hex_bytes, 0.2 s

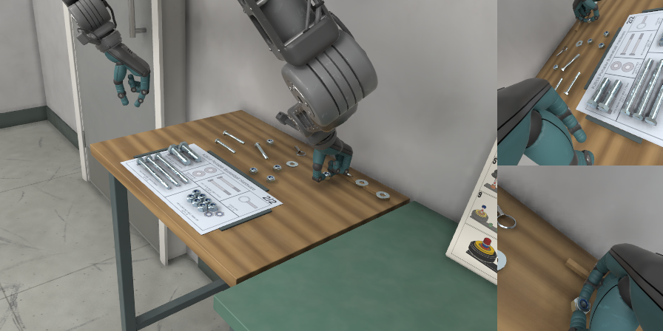R 216 561 1027, 0 100 0, 76 0 65, 6, tips 18 32 106, 18 62 107, 7 43 69, -10 40 61. L -265 439 1163, -9 100 0, -99 -10 -6, 4, tips 15 -33 124, 16 -61 126, 6 -44 74, -10 -40 66. Base. Camera 568, 3 46 89, 100 -5 0

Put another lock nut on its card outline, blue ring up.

8336BC7418077F88A5FFF8008008008008008008008007F48008007ED800800800800800800F40800800800800800800800800800800800800800800800
